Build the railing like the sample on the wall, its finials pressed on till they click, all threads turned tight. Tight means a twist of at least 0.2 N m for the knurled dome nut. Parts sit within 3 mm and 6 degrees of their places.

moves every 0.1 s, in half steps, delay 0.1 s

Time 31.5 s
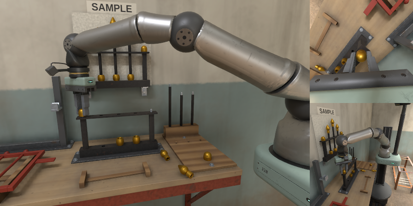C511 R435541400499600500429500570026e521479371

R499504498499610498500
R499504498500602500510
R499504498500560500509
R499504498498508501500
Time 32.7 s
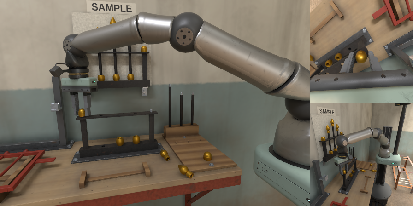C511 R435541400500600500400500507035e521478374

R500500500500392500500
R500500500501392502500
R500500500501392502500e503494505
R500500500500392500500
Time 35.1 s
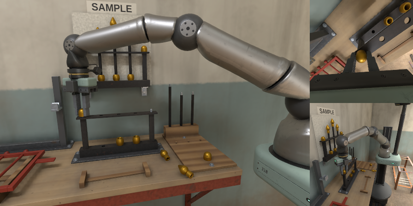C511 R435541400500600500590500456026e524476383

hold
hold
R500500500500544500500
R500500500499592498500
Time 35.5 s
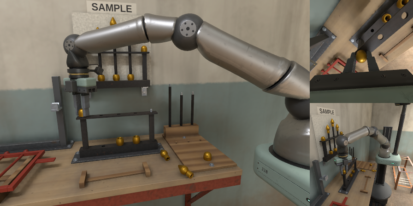C511 R435541400499600500582500442026e524476383

R500500500499608498500
R500500500500608500500
R500500500500608500500
R500500500497608499500
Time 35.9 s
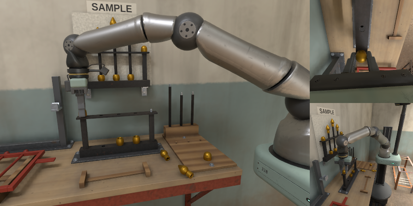C511 R435541400500600500512500401026e523477379

R501500497497608499500
R501500497500608500500
R501500497499608498500
R501500497497608499500
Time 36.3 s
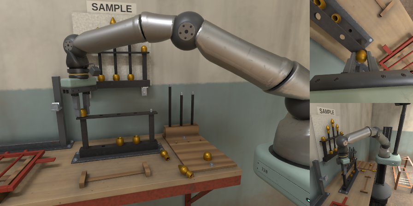C511 R435541400500600500435500424026e522477376

R499500498498608501500
R499500498500608500500
R499500498500608500500
R499500498498608501500
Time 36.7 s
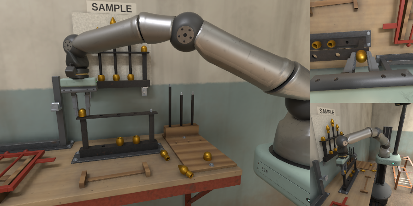C511 R435542400500600500400500496026e522478374

R499500498498608501500
R499500498500608500500
R499500498500608500500
R499500498500608500500
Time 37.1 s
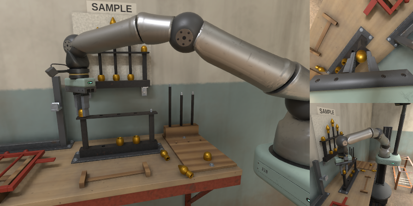C511 R435542400500600500430500571026e521479371

R499500498500608500500
R499500498498600501510
R499500498498558501509
R499500498500506500500
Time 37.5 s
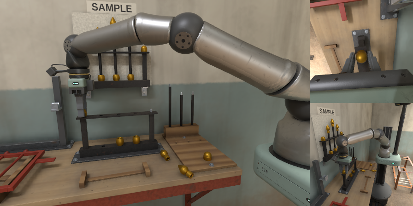C511 R435542400499600499489501599035e520480369

R501500502500452500500
R501500502500412500500e501500506
R501498502500394500500
R500500500500392500500
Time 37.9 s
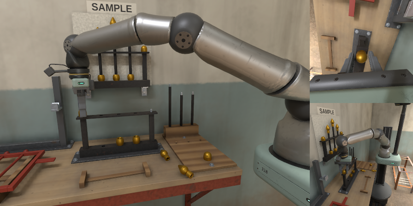C511 R435542400500600499437500578035e521480370

R498500501501392502500
R500500500501392502500
R500500500500392500500
R500500500500392500500
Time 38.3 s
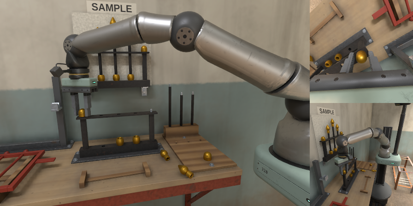C511 R435541400499600499400500507035e522478373

R500500500500392500500
R500500500500392500500
R500500500500392500500
R500500500501392502500
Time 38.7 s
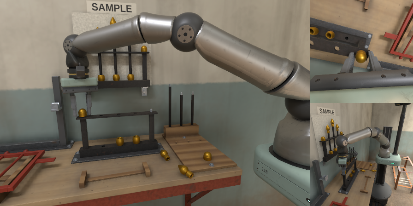C511 R435542400500600499428499431035e522478376

R500500500501392502500
R500502500502392499500
R500500500502392499500
R500500500500392500500
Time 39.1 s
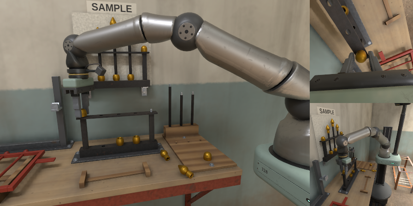C511 R435542400500600500502500400035e523477379

R501500502500392500500
R500500500500392500500
R500500500500392500500
R500500500500392500500
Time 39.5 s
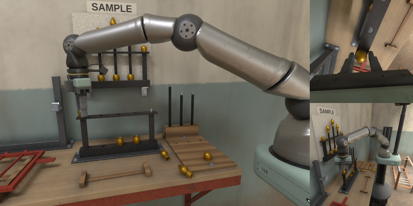C511 R435541400500600500576500435035e524477382

R500500500500394500500
R500500500501394502500
R500500500501392502500
R500500500500398500500
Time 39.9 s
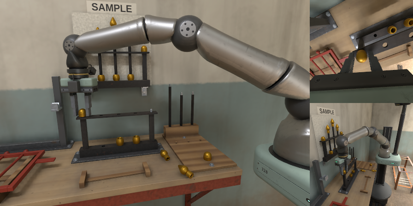C511 R435541400500600500599500511035e524477385

R500502500500438500500
R500500500500480500500
hold
hold
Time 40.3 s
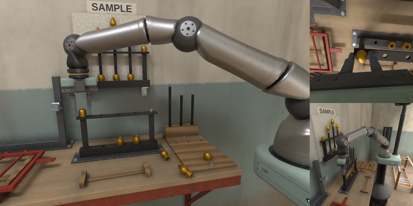C511 R435541400500600500592500538035e525477387

R500502500500504500465
R500502500500514500500
R500500500500552500500
R500500500500590500500
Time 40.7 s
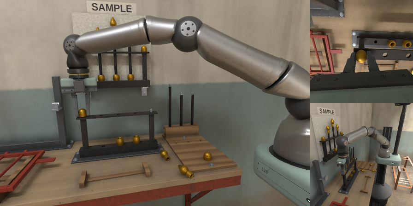C511 R435542400500600500598500521026e524477386

R500500500500606500500
R500500500500608500500
R500500500500608500500
R500500500500608500500
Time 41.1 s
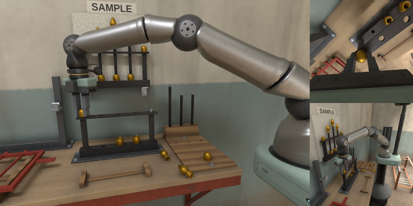C511 R435542400500600500582500443026e524477383

R500500500500608500500
R500500500498608501500
R500500500498608501500
R500500500499608498500
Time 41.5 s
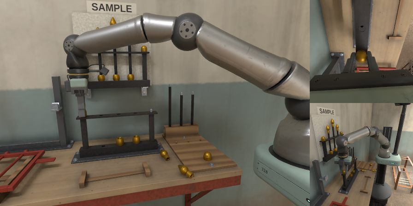C511 R435542400499600500513500401026e523477380

R501500497499608498500
R501500497500608500500
R501500497498608501500
R501500497498608501500
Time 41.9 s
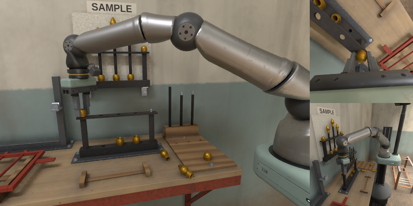C511 R435542400500600500436500423026e523477377

R501500497498608501500
R499500498498608501500
R499500498498608501500
R499500498498608501500
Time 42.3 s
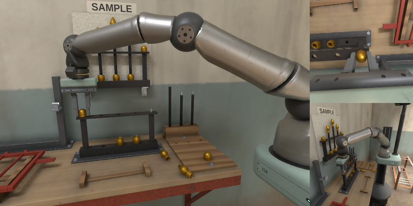C511 R435542400500600500400500496026e522478374

R499500498498608501500
R499500498498608501500
R499500498500608500500
R499500498500608500500
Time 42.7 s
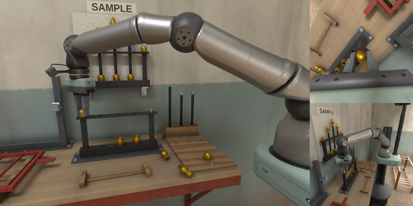C511 R435542400500600500430500571026e521479371

R499500498500608500500e493510481
R499500498500600500510
R499500498500558500509
R500500500500508500500
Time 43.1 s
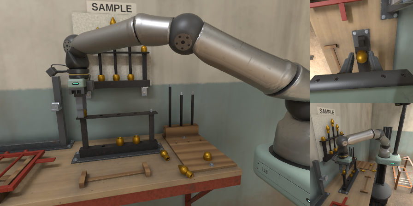C511 R435542400500600500488500599036e520480368

R501500502500452500500
R501500502500410500500
R500500500500394500500
R500500500500392500500
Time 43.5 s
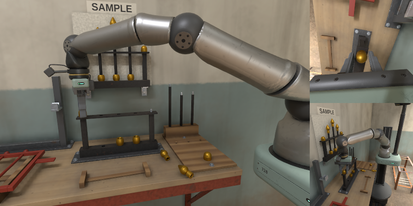C511 R435542400500600500437500578035e521479370

R500500500500392500500
R500500500500392500500
R500500500500392500500
R500500500500392500500
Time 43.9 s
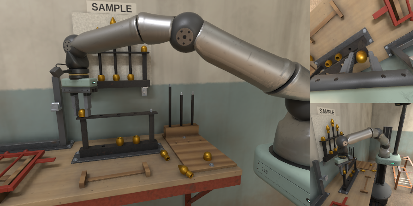C511 R435542400500600500400500506035e521478373

R500500500500392500500
R500500500500392500500
R500500500500392500500
R500500500500392500500
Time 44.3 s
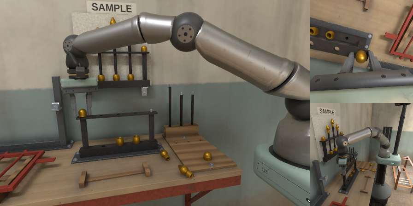C511 R435542400500600500428500431035e522478376

R500500500500392500500
R500500500500392500500
R500500500500392500500
R500500500500392500500
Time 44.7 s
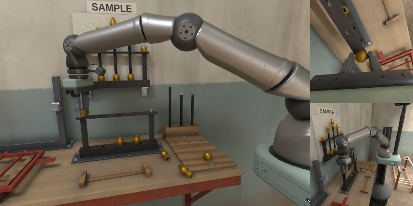C511 R435542400500600500503500400035e523477379

R501500502500394500500
R500500500500394500500
R500500500500392500500
R500502500500398500500
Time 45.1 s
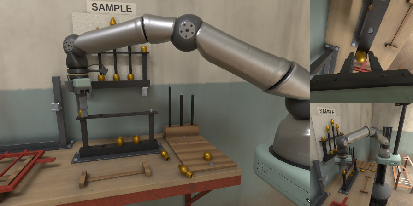C511 R435542400500600500575500434035e524477382

R500500500501438502500
R500500500500480500500
hold
R500502500500500500500
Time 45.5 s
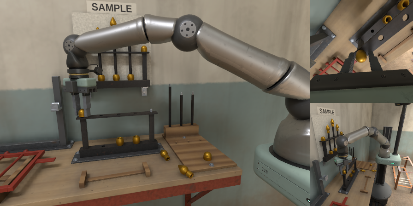C511 R435542400500600500590500457035e524477384

hold
hold
R498500501500454500500
R500500500500408500500
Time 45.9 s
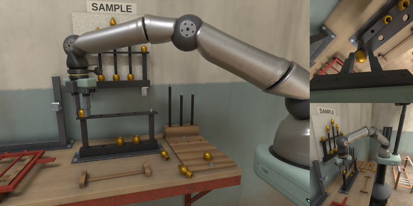C511 R435542400500600500596500471035e524477384

R500500500500394500500
R500500500500400500465
R500500500500442500500
R498500501498494501500
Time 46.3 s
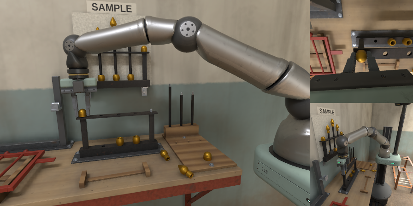C511 R435542400500600500593500536026e524477386

R498500501498548501500
R498500501500590500500
R498500501500606500500
R500500500500608500500
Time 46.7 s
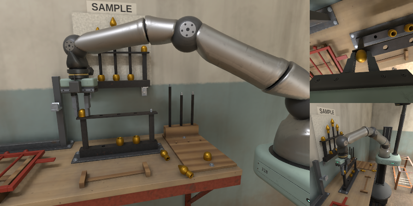C511 R435542400500600499598500481026e524477385

R500500500500608500500
R500500500500608500500
R500500500500608500500
R500500500500610500500
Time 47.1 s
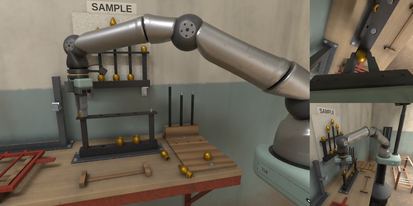C511 R435542400499600499552500415026e524477381

R502500499499608498500
R502500499499608498500
R502500499499608498500
R502500499499608498500
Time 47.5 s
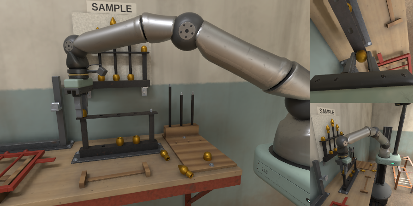C511 R435542400499600500472500404026e523477378

R501500497499608498500
R501500497497608499500
R501500497497608499500e495504480
R501500497497608499500
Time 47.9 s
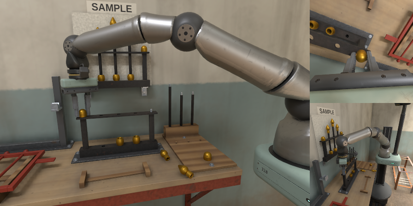C511 R435542400500600500410500456026e522478375

R501500497500608500500
R500500496500608500500
R500500496498608501500
R498500496498608501500
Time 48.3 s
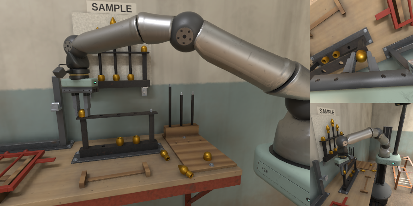C511 R435542400500600500407500537026e521478371

R498500496500608500500
R498500496500608500500
R498500496498608501500
R497500497498598501510
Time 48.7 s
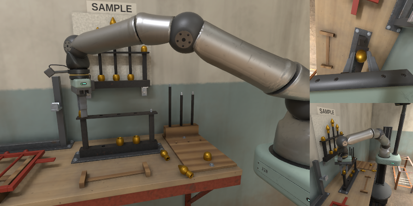C511 R435542400500600500464500593026e520480369

R497500497498544501509
R497500497498480501500
R497500497500432500500
R497500499500404500500
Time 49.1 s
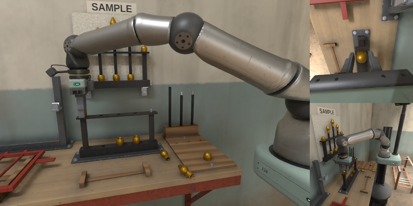C511 R435542400500600500461500592035e520480369

R501500502498394501500
R501500502500392500500
R500500500500390500500
R500500500500390500500
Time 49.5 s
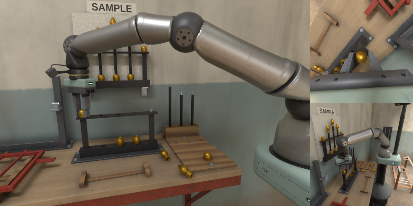C511 R435542400500600500406500534035e521479372

R501500502500392500500
R499500498500392500500
R500500500500392500500
R501500502500392500500
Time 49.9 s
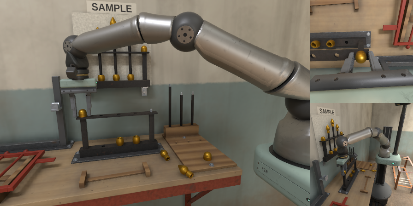C511 R435542400500600500412500453035e522478375

R500500500500392500500
R500500500500392500500
R500500500500392500500
R500500500500392500500
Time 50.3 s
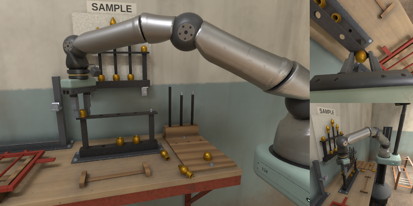C511 R435542400500600499475499403035e523477378

R500500500501392502500
R500500500501400502500
R500500500500438500500
hold
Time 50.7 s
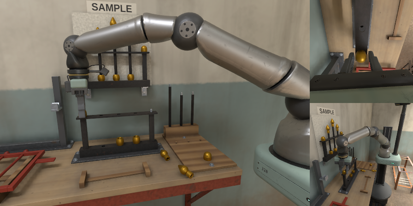C511 R435542400500600499541500409035e523477381

R500500500500498500500
hold
R500500500500506500465
R500500500500534500500
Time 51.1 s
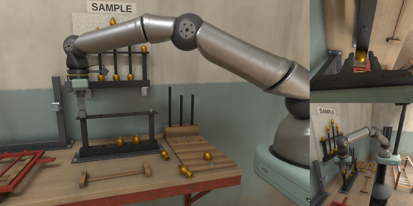C511 R435542400500600499541500409030e523477381

R500500500500566500500
R502500499500590500500
R502500499499602498500
R502500499499606498500
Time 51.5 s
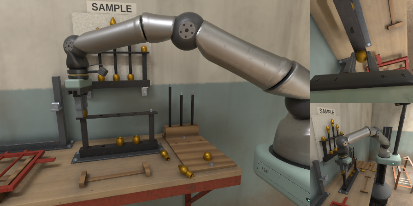C511 R435542400500600500479500402026e523477379

R501500497500608500500
R501500497500608500500
R501500497500608500500
R501500497500608500500e495506480
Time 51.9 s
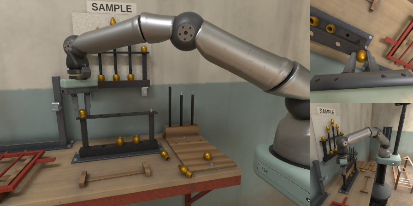C511 R435542400500600500414500449026e522477376

R501500497498610501500
R500500500500476500500
hold
hold
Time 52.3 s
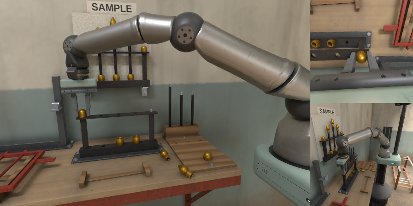C511 R435542400500600500408500460027e522478374

hold
hold
R500500500500514500500
R500500500500528500500
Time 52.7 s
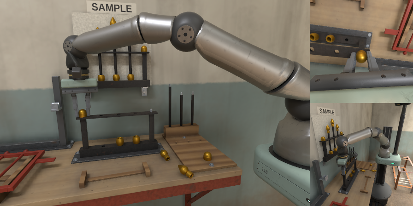C511 R435542400500600500408500461026e522478374

R500500500500534500500
R500500500500532500500
R500500500500524500500
R500500500500518500500
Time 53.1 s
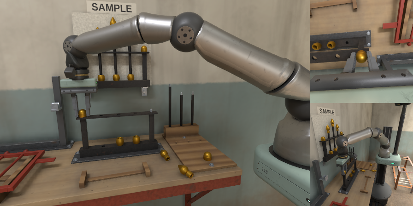C511 R435542400500600500402500481026e522478374

R500500500500512500500
R500500500500508500500
hold
hold
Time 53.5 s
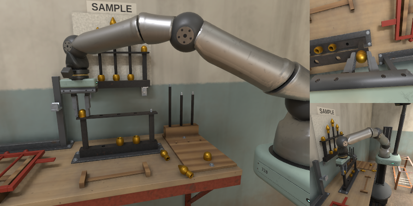C511 R435542400500600500401500487026e522478373

R500500500500502500513
hold
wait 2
R500494500
R500470500
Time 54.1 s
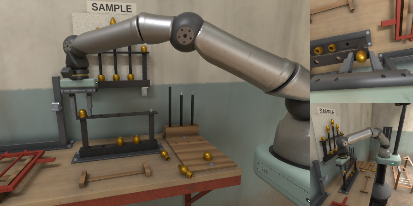C511 R435542400500600500401500488039e522478373

R503446501500500500503
R518440501498496501500
R539450498497492499500
R568476495497490497500
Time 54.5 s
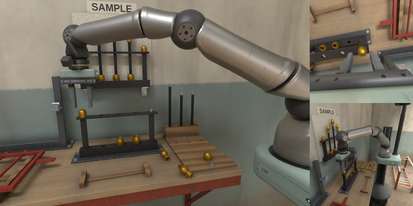C511 R438531400500600499401500486042e526471373

R594504494496488495500
R607520492496484495500
R604526491496482495500
R605528493496484495500
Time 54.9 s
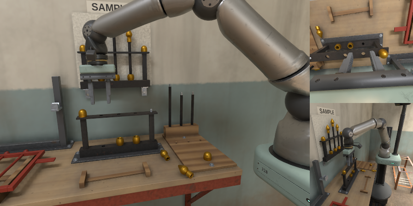C511 R458532398502600496403501475042e542453369

R605528493493484494500
R604530491493482494500
R603532494493480494500
R603530494493482494500
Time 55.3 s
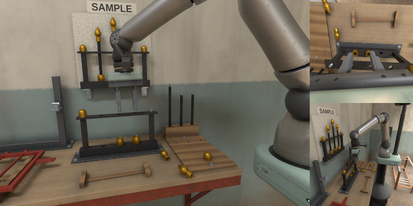C511 R481539397506600492407503462042e556443369

R603532494494482496500
R602532492494482496500
R602532492493482494500
R600534493491482495500
